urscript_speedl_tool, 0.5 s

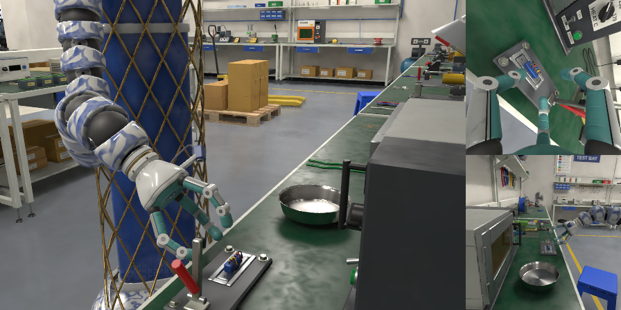R -37 317 593, 71 61 -37, -13 -40 -91, 62, tips 0 -39 146, 34 19 147, -34 19 147. Camera 1209, 0 30 95, 100 1 0

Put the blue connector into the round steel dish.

speedl(in_tool([0.017, -0.021, 0.069, 0.01, 0.00, 0.00]), a=5)
rq_move(161)
set_thumb([0.000, 0.009, 0.000])
set_index([-0.007, -0.004, 0.000])
set_middle([0.007, -0.004, 0.000])
